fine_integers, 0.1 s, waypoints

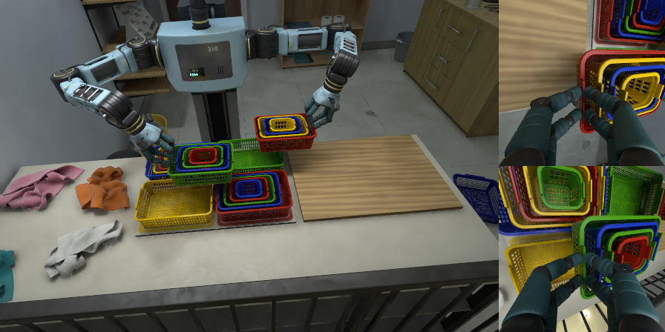R 483 -125 186, 1 43 -90, 1 90 43, 0, tips 19 -5 128, 19 9 131, -19 9 132, -19 -5 129. L 360 367 188, 0 -34 -94, 0 -94 34, 0, tips 19 8 130, 19 -6 130, -19 -6 129, -19 8 131. Base. Camera 1191 114 806, -72 2 -70, 7 100 -5
48297,-12508,18633,222,30576,6850,0,1866,-511,12847,1857,858,13109,-1857,874,13150,-1857,-492,12899,36043,36689,18751,27923,-29,34,0,1856,764,13037,1857,-609,12953,-1857,-585,12949,-1857,794,13075,0,0,0

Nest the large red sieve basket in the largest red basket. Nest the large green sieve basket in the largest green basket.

42464,-4755,18602,193,30656,6779,0,1866,1262,11866,1857,-2646,10507,-1857,-2629,10449,-1857,2209,11099,36070,45566,18668,27931,-46,63,0,1856,-1490,11633,1857,2387,10956,-1857,2311,10952,-1857,-2403,10776,31,63,1
